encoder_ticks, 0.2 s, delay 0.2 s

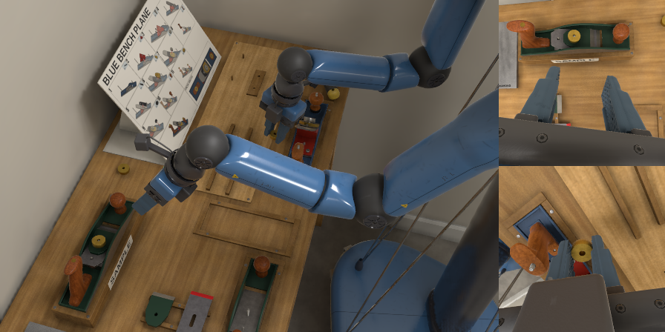R joints -14 -1 108 0 -99 -41, 451 -127 126, 15 3 -99, 81 -58 11, 24. L joints -5 25 90 0 -80 159, 695 161 253, 57 -5 -82, -38 -90 -21, 50. Torso joints 845. Base. Camera 456 839 1269, 4 -60 -80, -100 -6 0
1893,2039,3281,2045,927,1583,24,1991,2331,3074,2049,1135,3852,50,845,0,0,2048

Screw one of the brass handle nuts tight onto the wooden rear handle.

1834,2031,3337,2046,803,1177,19,1991,2331,3075,2049,1135,3852,50,845,0,0,2048
